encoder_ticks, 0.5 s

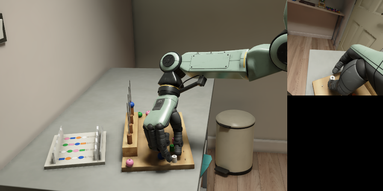R joints 38 2 81 40 -91 -74, 419 -90 45, -20 24 -95, 77 64 0, 10, tips 19 36 148, 21 77 150, 8 53 90, -13 48 80. Torso joints 827. Camera 587 813 567, -10 -93 -35, -99 12 -5
2483,2068,2974,2502,1009,1206,10,19,36,148,21,77,150,8,53,90,-13,48,80,827

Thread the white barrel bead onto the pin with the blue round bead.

2485,2071,2949,2502,1026,1191,0,19,41,149,22,68,150,8,53,90,-14,48,80,827
